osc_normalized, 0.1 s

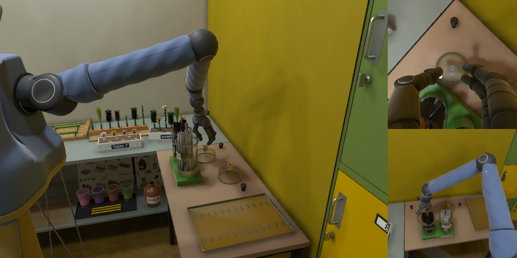R 639 -746 888, 24 -15 -96, -53 -85 0, 42, tips 0 -33 177, 15 31 179, -15 31 178. Base. Camera -865 -853 1603, 91 10 -39, 11 -99 -2

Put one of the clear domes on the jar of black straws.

[-0.001, 0.000, -0.030, 0.000, 0.000, 0.000, 0.45, 0.000, 0.000, 0.000, 0.000, 0.000, 0.000, 0.000, 0.000, 0.000, 0.000, 0.000, 0.000]
